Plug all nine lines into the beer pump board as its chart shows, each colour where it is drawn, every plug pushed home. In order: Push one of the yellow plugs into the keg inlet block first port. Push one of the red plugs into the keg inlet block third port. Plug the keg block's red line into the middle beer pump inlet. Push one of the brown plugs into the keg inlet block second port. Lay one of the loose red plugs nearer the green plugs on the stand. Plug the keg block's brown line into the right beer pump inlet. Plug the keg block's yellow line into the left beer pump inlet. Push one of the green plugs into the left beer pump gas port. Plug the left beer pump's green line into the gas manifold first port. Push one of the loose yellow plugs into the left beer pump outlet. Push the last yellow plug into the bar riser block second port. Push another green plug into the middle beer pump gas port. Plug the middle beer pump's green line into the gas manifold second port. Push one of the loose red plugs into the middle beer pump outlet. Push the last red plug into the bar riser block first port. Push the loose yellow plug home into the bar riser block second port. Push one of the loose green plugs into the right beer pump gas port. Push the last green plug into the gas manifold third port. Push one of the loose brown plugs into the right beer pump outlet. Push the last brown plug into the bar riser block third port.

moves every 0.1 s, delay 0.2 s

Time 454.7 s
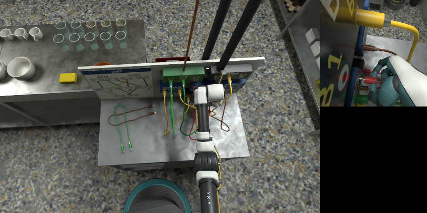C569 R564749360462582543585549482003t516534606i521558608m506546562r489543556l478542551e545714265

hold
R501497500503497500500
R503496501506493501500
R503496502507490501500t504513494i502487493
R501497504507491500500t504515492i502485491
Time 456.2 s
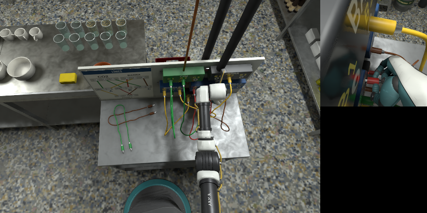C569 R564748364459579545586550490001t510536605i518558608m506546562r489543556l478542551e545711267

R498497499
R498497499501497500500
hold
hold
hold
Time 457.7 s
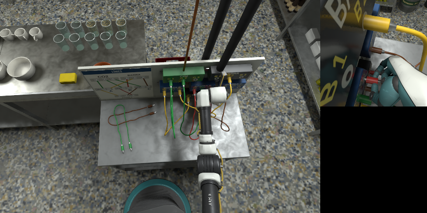C569 R564748363457576549586551496002t513535606i518558608m506546562r489543556l478542551e548717262

R495493511499503500500
R494492514499503500500
R494492516
R495493516
R495493514501500500500
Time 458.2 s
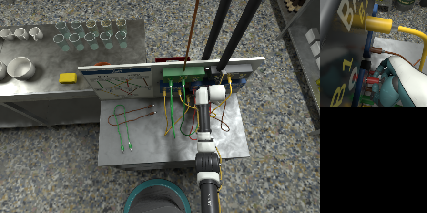C569 R564747365460578548586550490001t511536605i518559608m506546562r489543556l478542551e545712266

R495493512
R496493511
R497494506503497500500
R498495500503496500500
R498496498503496500500
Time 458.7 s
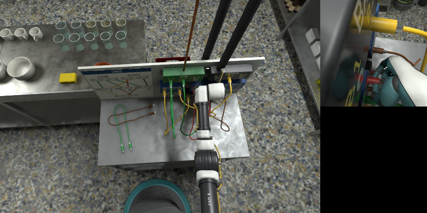C569 R564747365460578549586551490001t510536605i518559608m506546562r489543556l478542551e545712267

R498496499
hold
R497495500
hold
hold
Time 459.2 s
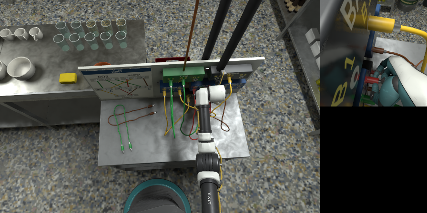C569 R564748365458577549586551494001t512536605i518559608m506546562r489543556l478542551e547715264

hold
Rt507515491i504483489m500499503r500499502l500499501
Rt506503499i501497496m500499506r501497504l501498505
Rt504493502i499506499m500498508r500499506l501497506
Rt504491503i499507500m500500506r500499504l501499505
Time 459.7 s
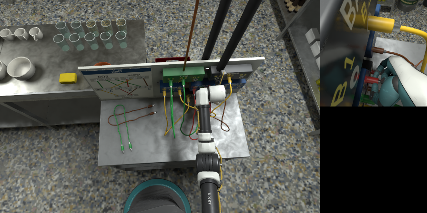C569 R564747365458577549586551494002t513535605i518560608m506544565r490542558l478540552e547715264

Rt503491503i499506500m500500506r500500503
Rt501497500r500500502l500500502
Rt500500498i500501500r500500502
R501497496i500499500r500500502l500500502
R508489489
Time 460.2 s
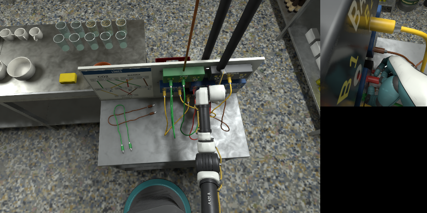C569 R563747365458576549586551494014t518527607i517568608m506544574r490541564l478539558e547715264

R516478480500501501500r500499501
R524467468501502501500r500499501
R527461458502502501500l501500500
R526455452503500498500
R524450453504496495500
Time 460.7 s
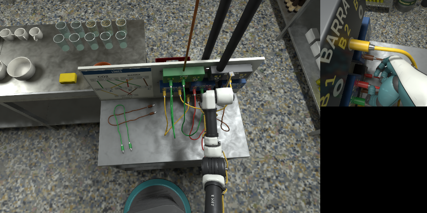C569 R572737355459575551585552493013t517527606i517567608m506544574r490540566l478539559e558720257

R522440461506493491500
R522430472509489487500
R520428484509487484500
R520428492508487482500
R520428493507488482500
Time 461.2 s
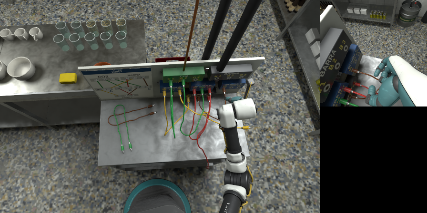C569 R583709339464576554593537509013t517527606i517567608m506544574r490540566l479539559e580715248

R521429491507489481500
R523430487506489480500
R524431484505490479500
R527432481504491478500
R528434478502491477500
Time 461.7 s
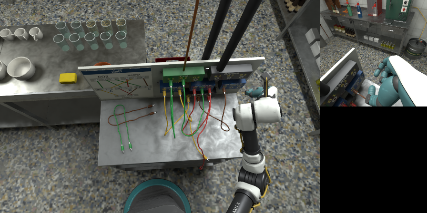C569 R595675335479580556595504530013t517527606i517567608m506544574r490540566l479539559e589700250

R531439475499491476500
R533444472495491476500
R537455472490489475500
R539469475484487476500
R535494484478484480500
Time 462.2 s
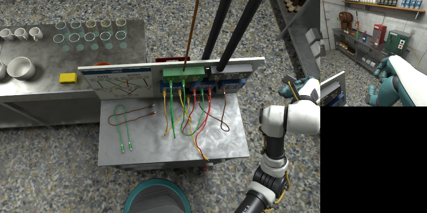C569 R612648322503586551583470546013t517527606i517567608m506544574r490540566l479539559e597685249

R527518495475482486500
R517542506473480492500
R509556512472480497500
R501565514474480501500
R495569512476480504500
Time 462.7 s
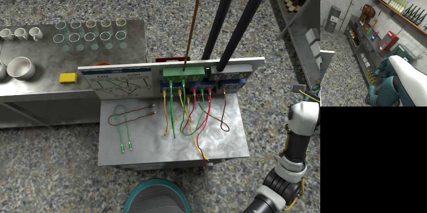C569 R626660319512598515557481580013t517527606i517567608m506544574r490540566l479539559e600682246

R492570507478480506500
R489571503479480509500
R486570499481481510500
R483570496482481511500
R481568491483481512500
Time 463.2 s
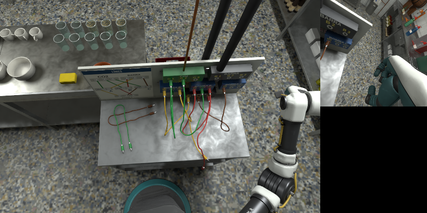C569 R622695321502598480527519595013t517527606i517567608m506544574r490540566l479539559e599689245

R479567487485481514500
R478565482487481515500
R475564479488480517500
R472562474490479519500
R469558471492479521500
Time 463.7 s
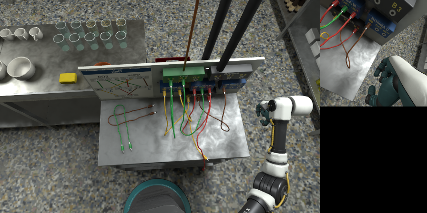C569 R612728314491589455488544589013t517527606i517567608m506544574r490540566l479539559e598697241

R469550468496479523500
R468540469499480524500
R470529472502482523500
R472519476504485521500
R476509482506488517500
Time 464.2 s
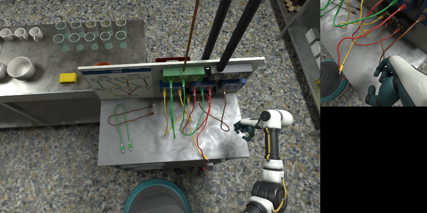C569 R596752300478579443443537574013t517527606i517567608m506544574r490540566l479539559e599704234

R480503487506491513500
R488499493504494508500
R494498496
R498498499500500501500
R499498499
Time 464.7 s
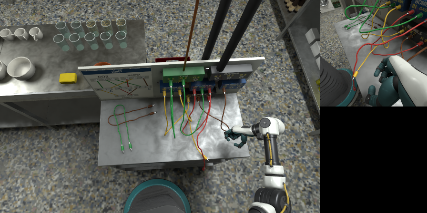C569 R588755294470578445428519566013t517527606i517567608m506544574r490540566l479539559e601704230

hold
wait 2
Re501503501
R499497499e503505501
Re504506500
Re505506500
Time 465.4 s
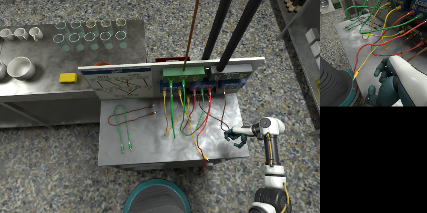C569 R589755294470578445428519567013t517527606i517567608m506544574r490540566l479539559e602704230

Re506506499
Re507507499
Re508507499
Re508506499
Re508506499
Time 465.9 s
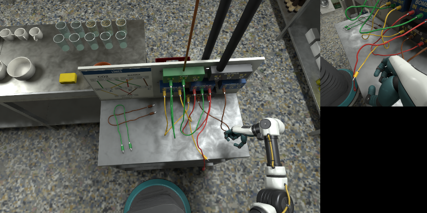C569 R589755294470578445428519567013t517527606i517567608m506544574r490540566l479539559e606707228

Re507505500
Re506504500
Re505503500
Re505502500
Re505502500
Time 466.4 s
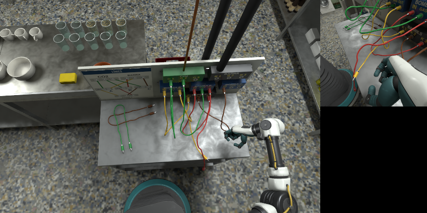C569 R589754294470578445428519566013t517527606i517567608m506544574r490540566l479539559e609708228

Re505501501
Re504498501
R499498499e502497501
Re501497501
R499500498e501498501
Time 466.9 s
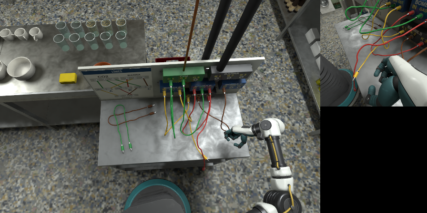C569 R588754295470578445428519567013t517527606i517567608m506544574r490540566l479539559e612706228

Re500499501
hold
hold
hold
hold
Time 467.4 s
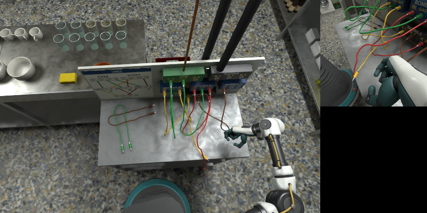C569 R589754295470578445428519567013t517527606i517567608m506544574r490540566l479539559e612704228

hold
R498499498
R497499498
R494498499499500499500
R491497501
R486496504499499498500
R483494507499499497500
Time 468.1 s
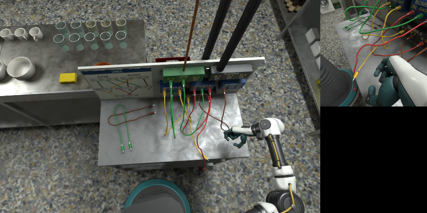C569 R587754295470578444428520566013t517527606i517567608m506544574r490540566l479539559e612707228

R479492510499500496500
R477489513500501496500
R476486515501502495500
R476483517502503495500
R477481516502503495500
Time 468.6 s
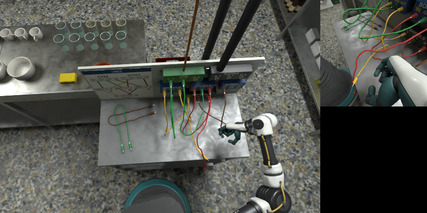C569 R579751300474579444429525566013t517527606i517567608m506544574r490540566l479539559e607721234

R480482514502503495500
R485485510502502496500
R491490506502502498500
R496495501
hold
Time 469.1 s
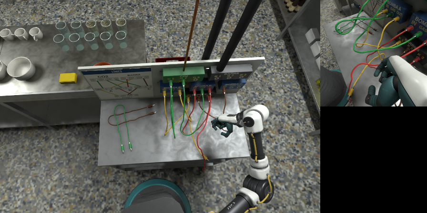C569 R570744307478582447434528570013t517527606i517567608m506544574r490540566l479539559e600729243

hold
R499498499
hold
B499500497
B498500488
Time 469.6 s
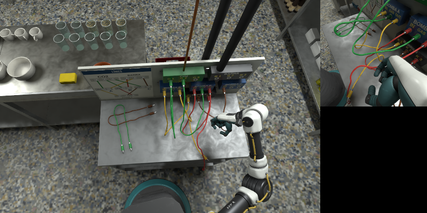C569 R570743308478583448435527571013t517527606i517567608m506544574r490540566l479539559e600729243

B495499474
B492498458
B489498446
B486499436
B485498429
